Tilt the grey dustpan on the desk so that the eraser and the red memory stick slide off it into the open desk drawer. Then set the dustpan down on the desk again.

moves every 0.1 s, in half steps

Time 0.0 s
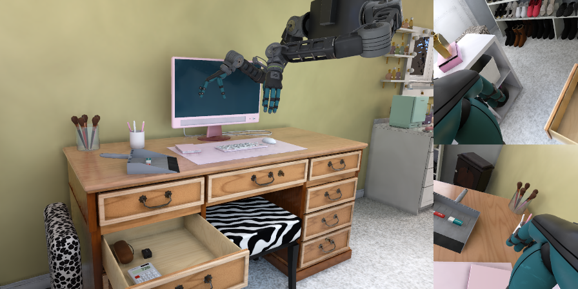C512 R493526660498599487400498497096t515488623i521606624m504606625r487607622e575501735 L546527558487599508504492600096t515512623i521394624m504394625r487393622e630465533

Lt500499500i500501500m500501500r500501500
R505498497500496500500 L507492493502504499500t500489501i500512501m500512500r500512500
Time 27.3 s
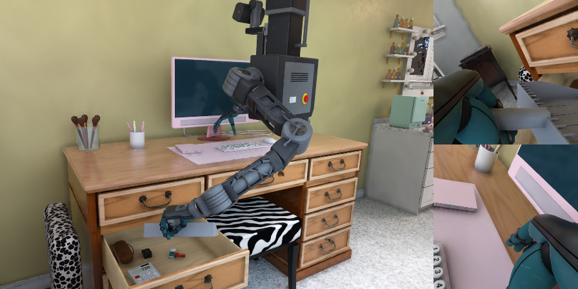C512 R512581707495599488402498522096t515488623i521606624m504606625r487607622e621569707 L464624490474595519595529488000t514461622i520455624m505454623r488457619e567546516

L499382471524502500500e507490500
L498384472524504500500e500496497
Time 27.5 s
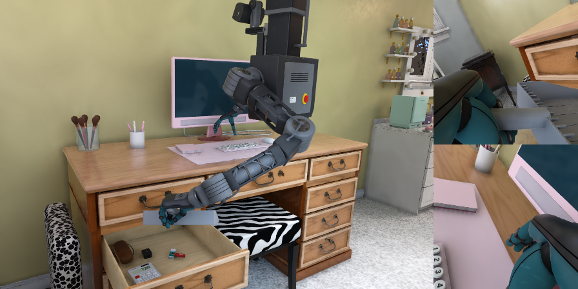C512 R512581707495599488402498522096t515488623i521606624m504606625r487607622e621569707 L464615488473593524595530489000t514461622i520455624m505454623r488457619e568545516

L494384477523506498500e491502494
L488384486523508498500e482514496
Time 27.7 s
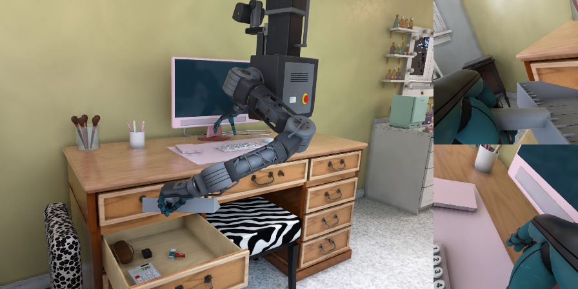C512 R512581707495599488402498522096t515488623i521606624m504606625r487607622e621569707 L463600485474591533595531490000t514461622i520455624m505454623r488457619e567545515

L475390510525514497500e468526493
L463404534522520497500e451538490
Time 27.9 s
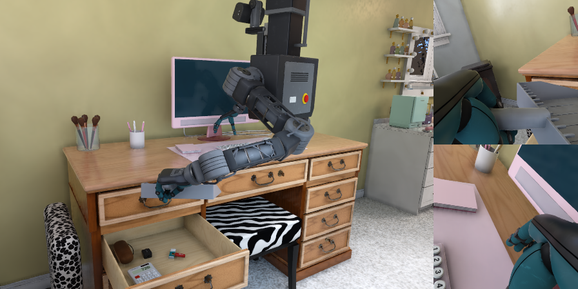C512 R512581707495599488402498522096t515488623i521606624m504606625r487607622e621569707 L462591485475589539595531490000t514461622i520455624m505454623r488457619e564547515

L448428561518526497500e438552495
L440454582515530497500e432548494
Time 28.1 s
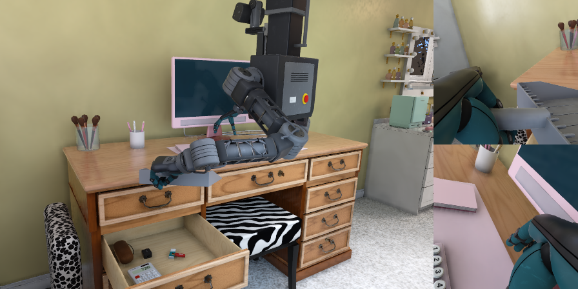C512 R512581707495599488402498522096t515488623i521606624m504606625r487607622e621569707 L456581492481585548594531483000t514461622i520455624m505454623r488457619e559552514

L436480597510532497500e435534488
L436494600508532497500
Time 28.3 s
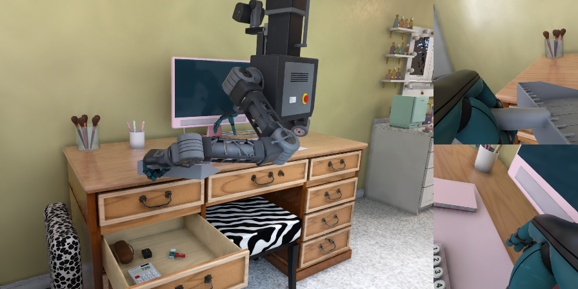C512 R512581707495599488402498522096t515488623i521606624m504606625r487607622e621569707 L450578502487584553591531474000t514461622i520455624m505454623r488457619e552556513

L436502600506532498500
L434504601506530498500
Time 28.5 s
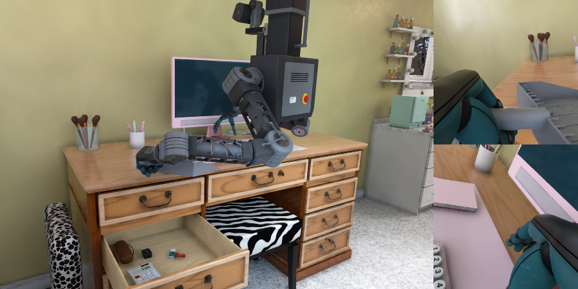C512 R512581707495599488402498522096t515488623i521606624m504606625r487607622e621569707 L443579512494583556588531464000t514461622i520455624m505454623r488457619e546558511

L435504602506530498500
L437504601506530498500
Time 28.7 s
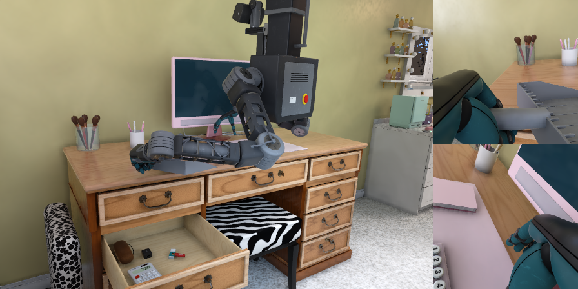C512 R512581707495599488402498522096t515488623i521606624m504606625r487607622e621569707 L437579522500582557584531455000t514461622i520455624m505454623r488457619e538559510

L437504601503530498500e416504486
L436504600503530498500e409502489
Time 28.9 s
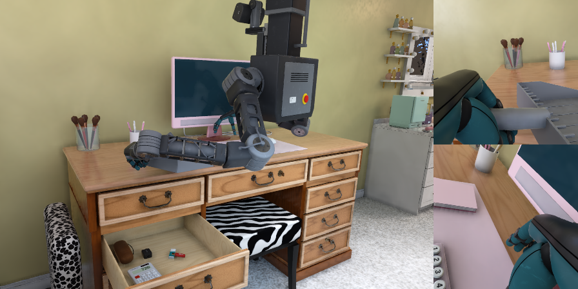C512 R512581707495599488402498522096t515488623i521606624m504606625r487607622e621569707 L432580530505581558580531449000t514461622i520455624m505454623r488457619e530560508

L435504602504530499500e401502495
L434504601506530498500
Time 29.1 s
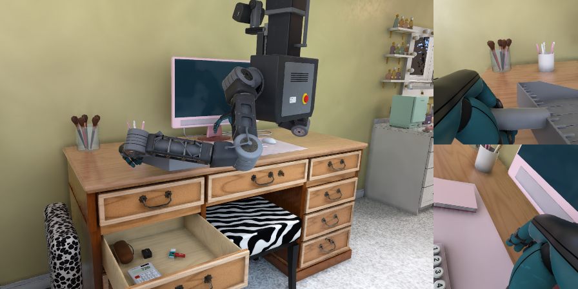C512 R512581707495599488402498522096t515488623i521606624m504606625r487607622e621569707 L424581542514581558573531439000t514461622i520455624m505454623r488457619e520560507

L437504601505530497500
L437504601505530497500
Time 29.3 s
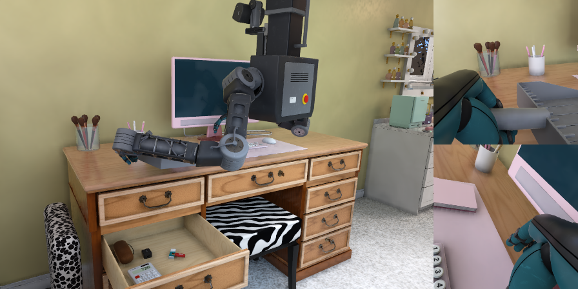C512 R512581707495599488402498522096t515488623i521606624m504606625r487607622e621569707 L419581550519580557568532434000t514461622i520455624m505454623r488457619e509560508

L437504601503530498500
L435504602504530499500
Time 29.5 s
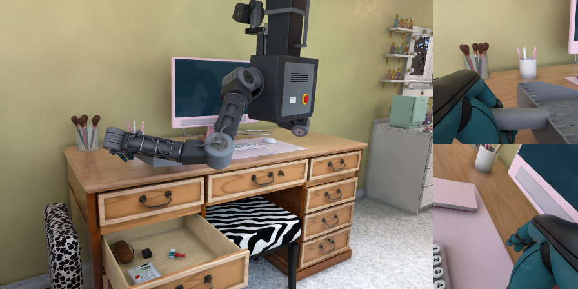C512 R512581707495599488402498522096t515488623i521606624m504606625r487607622e621569707 L411582563527579555558532425000t514461622i520455624m505454623r488457619e497560511

L435504602504530499500e382478545
L436506600505528497500
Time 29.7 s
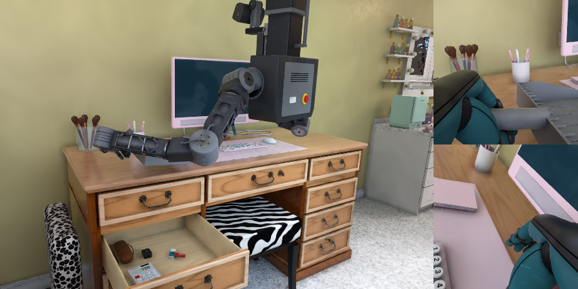C512 R512581707495599488402498522096t515488623i521606624m504606625r487607622e621569707 L404583573534578553550534420000t514461622i520455624m505454623r488457619e485558515

L438512593503526498500
L444520584503524498500
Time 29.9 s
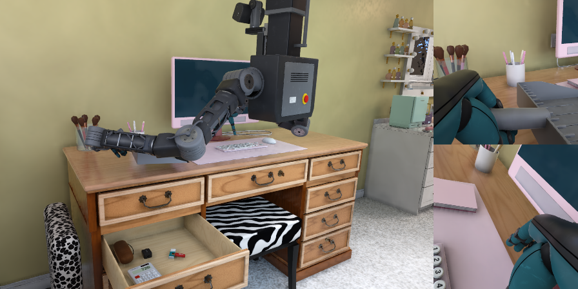C512 R512581707495599488402498522096t515488623i521606624m504606625r487607622e621569707 L400584581538577552544534417000t514461622i520455624m505454623r488457619e474556522

L459536563503518500500
L475548540502512499500
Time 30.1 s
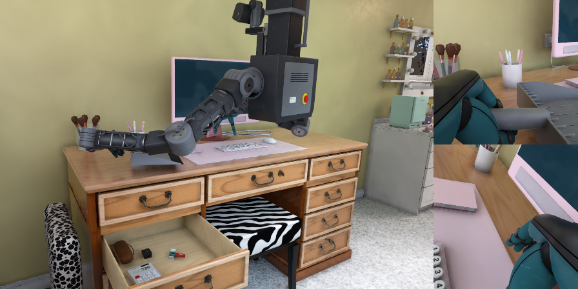C512 R512581707495599488402498522096t515488623i521606624m504606625r487607622e621569707 L394588590543576549535535413000t514461622i520455624m505454623r488457619e465555530

L489548520
L496532508t513473487
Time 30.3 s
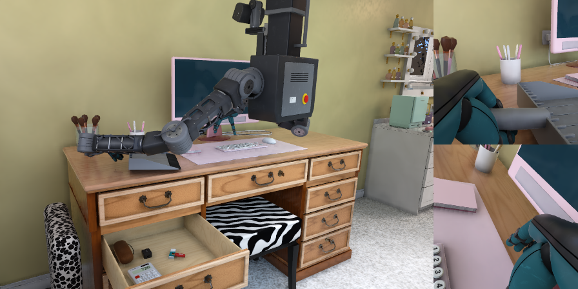C512 R512581707495599488402498522096t515488623i521606624m504606625r487607622e621569707 L393593592545576548533535413000t514461622i520455624m505454623r488457619e462555535

L498516501
hold
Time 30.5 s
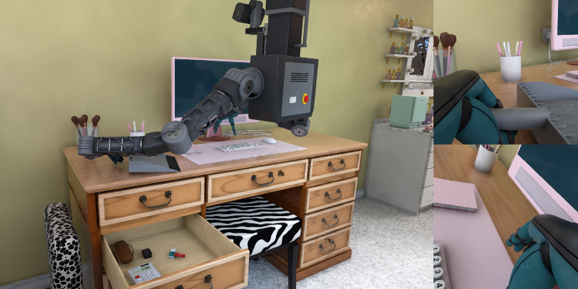C512 R512581707495599488402498522096t515488623i521606624m504606625r487607622e621569707 L392595592545576548533535413000t514461622i520455624m505454623r488457619e462555536

hold
hold
L500500500498500501500t508484494i499512494m500503498
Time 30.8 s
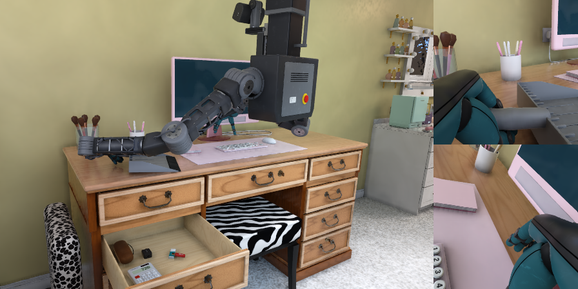C512 R512581707495599488402498522096t515488623i521606624m504606625r487607622e621569707 L392595592544576548533535413000t514461622i520455624m505454623r488457619e462555536

Lt501499500i500501500m500501500
L499500498499500498500t500502500i500498500m500498500r500498500
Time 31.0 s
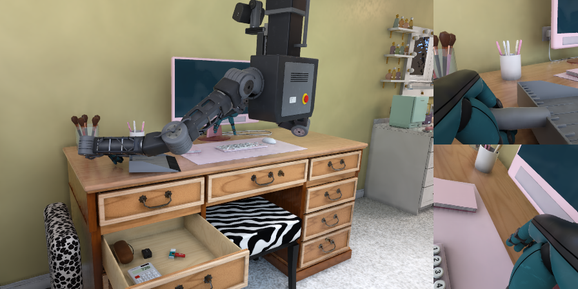C512 R512581707495599488402498522096t515488623i521606624m504606625r487607622e621569707 L392596592544577547533535412000t514461622i520455624m506454623r488457619e463556536

Lt500503500i501494501m500496500r500496500
L500498500t501508500i500488500m500491500r499483502
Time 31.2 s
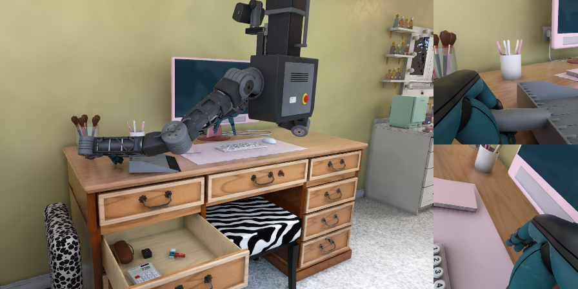C512 R512581707495599488402498522096t515488623i521606624m504606625r487607622e621569707 L392596592544576547533535412000t513465622i520453624m505452623r488455619e462555536

Lt502523501i501470500m500475502r499474503
Lt502528501i500470499r499473502
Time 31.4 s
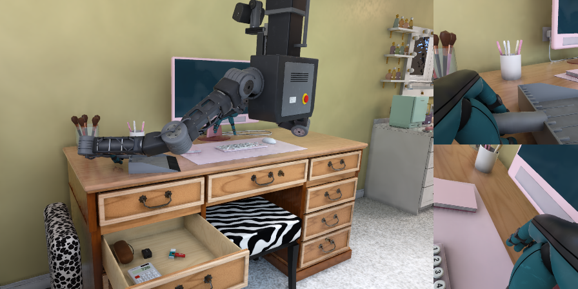C512 R512581707495599488402498522096t515488623i521606624m504606625r487607622e621569707 L392595592545576547533535412008t513470623i521447625m506447623r488446620e462555536

Lt501517501i500481500m499485501
Lt500500501m499491501r500491500
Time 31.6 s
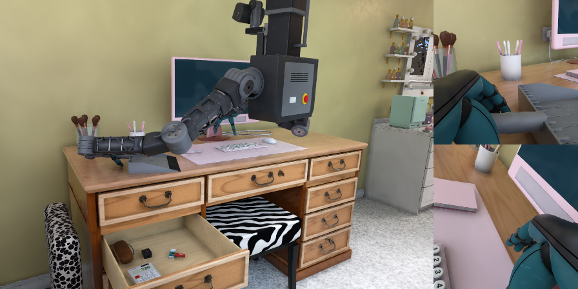C512 R512581707495599488402498522096t515488623i521606624m504606625r487607622e621569707 L392595592545576547533535412050t515490624i521423625m505428625r487426622e462555536

Lt500493501i500500501
L498496497t500493500
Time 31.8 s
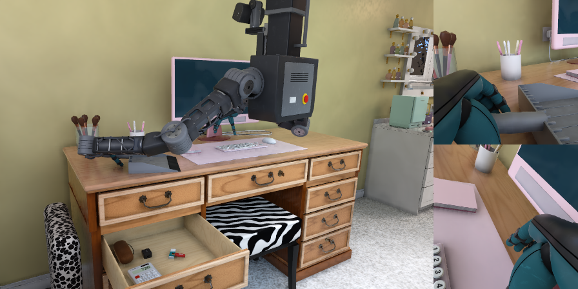C512 R512581707495599488402498522096t515488623i521606624m504606625r487607622e621569707 L392595592545576547534535412048t515486625i521422625m505424625r487423622e462555536

L496484491t500497500
L492466481
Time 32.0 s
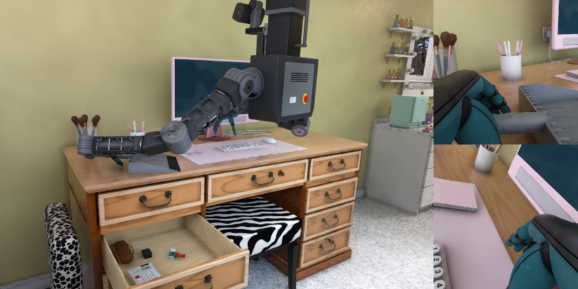C512 R512581707495599488402498522096t515488623i521606624m504606625r487607622e621569707 L392594592545576547534535412046t515483624i521422626m505423626r487422622e462555536

L489446474
L484430470
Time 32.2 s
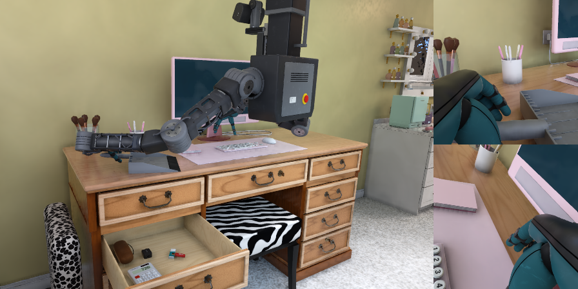C512 R512581707495599488402498522096t515488623i521606624m504606625r487607622e621569707 L391589589545576547534535412046t515483625i521423626m505423626r487422622e462553534

L484418470
L484414474
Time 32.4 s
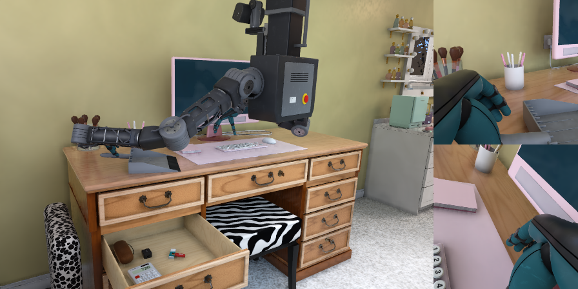C512 R512581707495599488402498522096t515488623i521606624m504606625r487607622e621569707 L390583587545576547534534412046t515483625i521423626m505423626r487422622e461550532

L487414482e487466482
L491424487e488468484
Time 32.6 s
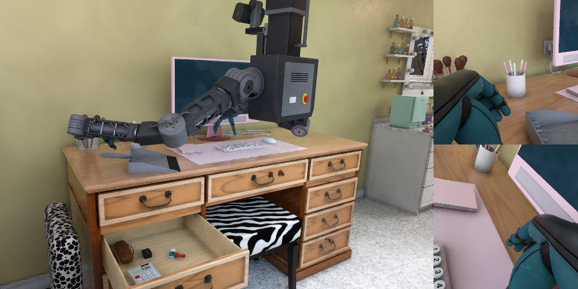C512 R512581707495599488402498522096t515488623i521606624m504606625r487607622e621569707 L388572584544576547534535412046t515483625i521423626m505423626r487422622e459547530

L494442492
L497464495
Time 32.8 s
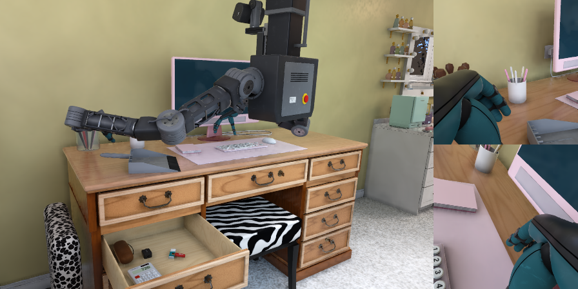C512 R512581707495599488402498522096t515488623i521606624m504606625r487607622e621569707 L387567583544576547534534412046t515483625i521423626m505423626r487422622e458544529

hold
hold
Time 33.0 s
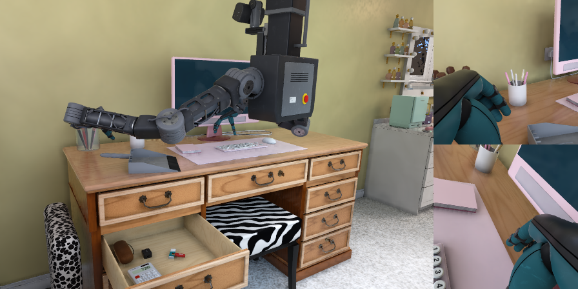C512 R512581707495599488402498522096t515488623i521606624m504606625r487607622e621569707 L387564583544576547534535412046t515483625i521423626m505423626r487422622e458543529

hold
L500500500
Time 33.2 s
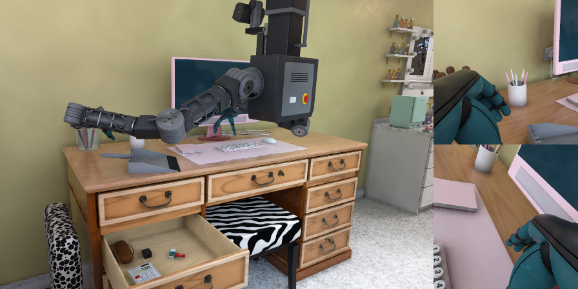C512 R512581707495599488402498522096t515488623i521606624m504606625r487607622e621569707 L387564583544576547534535412046t515483625i521423626m505423626r487422622e458544529

hold
hold
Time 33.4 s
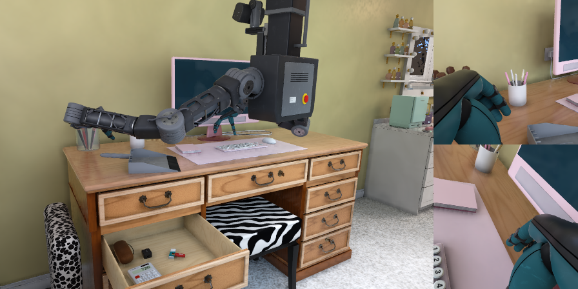C512 R512581707495599488402498522096t515488623i521606624m504606625r487607622e621569707 L387564583545576547534535412046t515483625i521423626m505423626r487422622e458544529

hold
hold
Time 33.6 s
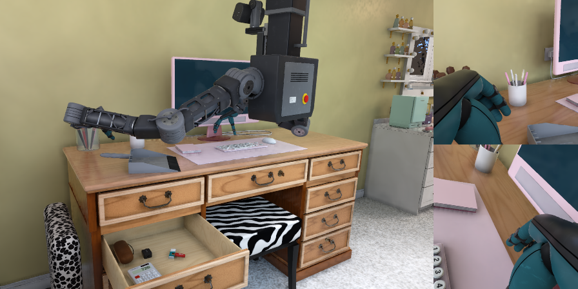C512 R512581707495599488402498522096t515488623i521606624m504606625r487607622e621569707 L387564583545576547534535412046t515483625i521423626m505423626r487422622e458544529

hold
hold
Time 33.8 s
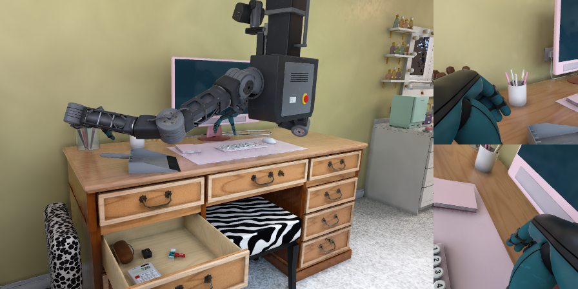C512 R512581707495599488402498522096t515488623i521606624m504606625r487607622e621569707 L387564583545576547534535412046t515483625i521423626m505423626r487422622e458544529

done
